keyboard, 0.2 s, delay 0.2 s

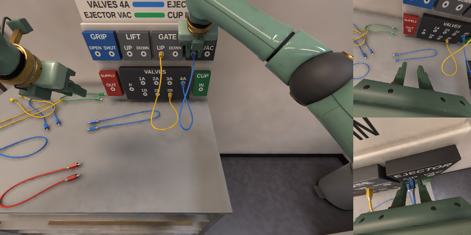R 62 219 531, 1 84 55, 100 0 0, 28. L -270 233 320, 6 82 58, 100 0 -10, 28. Base. Head 0 46. Camera 1287, 0 72 69, 100 0 0

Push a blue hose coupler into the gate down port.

R> d11 r21 s26
